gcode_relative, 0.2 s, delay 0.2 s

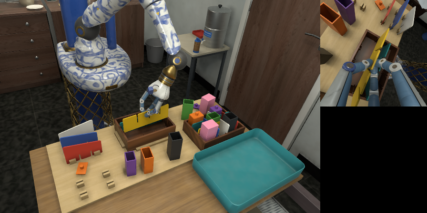R 479 94 138, 0 -53 -85, -100 3 -2, 0, tips 0 -10 146, 6 4 145, -4 4 145. Base. Camera 1154 -259 758, -67 42 -61, 49 87 6

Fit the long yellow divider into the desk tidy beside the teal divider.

G91 G1 X0.2 Y-1.1 Z-2.8 A-0.6 B0.0 C0.0 S25.8
